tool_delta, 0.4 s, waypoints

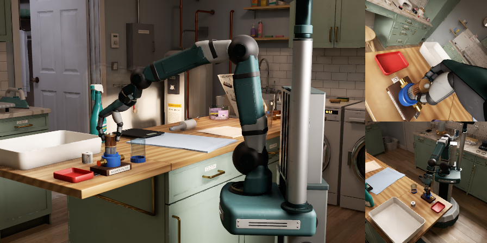R -252 303 1655, 0 100 0, -95 0 32, 35, tips 16 20 125, 21 71 126, 4 70 126. Base. Camera 425, 0 15 99, 100 0 0

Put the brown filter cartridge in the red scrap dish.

R500500478500500500481t503534488i499479493m500489496 B500500500
